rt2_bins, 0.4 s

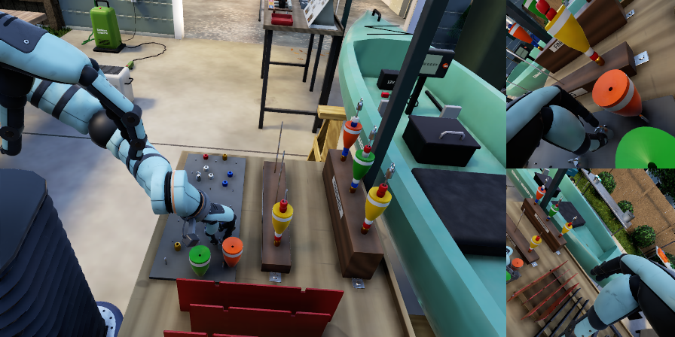R 408 -230 446, 0 0 -100, 100 0 0, 81, tips 13 -10 103, 18 89 104, 3 90 105. L 551 -12 32, 0 1 -100, -91 -42 0, 5, tips 13 -26 105, 13 -51 106, 5 -37 62. Base. Camera 515 -477 616, 15 76 -63, 99 -14 7

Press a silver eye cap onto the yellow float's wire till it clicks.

0 128 128 128 128 128 128 0 128 128 128 128 128 128 128 128 128 129 127 126 127 129 128 255 128 123 128 129 133 128 128 128 128 128 128 128
